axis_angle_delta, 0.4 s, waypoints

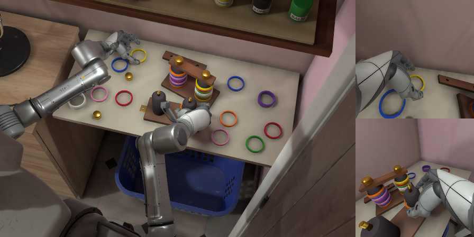R 625 -158 85, 51 46 -72, 65 -76 -3, 38, tips 12 11 134, 16 83 135, 7 47 77, -11 43 68. L 772 123 30, 33 -61 -72, -86 -50 3, 45, tips 12 -8 134, 16 -93 136, 7 -47 80, -11 -44 71. Base. Camera 13 -385 1287, 41 18 -89, 44 -90 2

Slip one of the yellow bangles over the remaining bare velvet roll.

right position: 0.0 0.0 -4.9; rotation: 0.52 -0.60 -0.61 0.1; gripper: 3.4; thumb: 0.0 0.3 0.0; index: 0.0 -0.2 0.0; middle: 0.0 0.0 0.0; ring: 0.0 0.0 0.0
left position: 0.0 0.0 0.0; gripper: 4.5; thumb: 0.0 0.1 0.0; index: 0.0 0.0 0.0; middle: 0.0 0.0 0.0; ring: 0.0 0.0 0.0
base: 0.0 0.0 0.0
